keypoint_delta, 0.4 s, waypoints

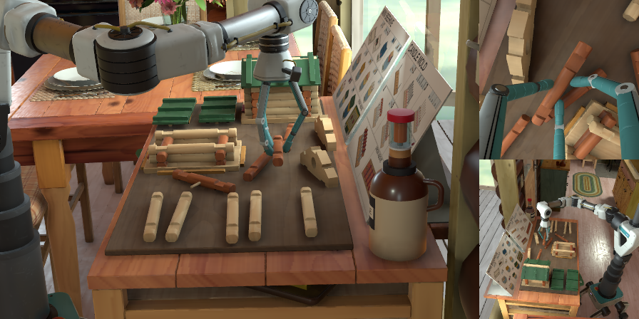R 52 554 1551, 0 100 0, -100 0 4, 31, tips 0 -16 201, 21 13 199, -21 13 201. Base. Camera 620, -2 35 94, 100 4 0

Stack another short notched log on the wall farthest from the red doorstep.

R432463551485500501514500500t500510497i498493499m502492499 B500500500
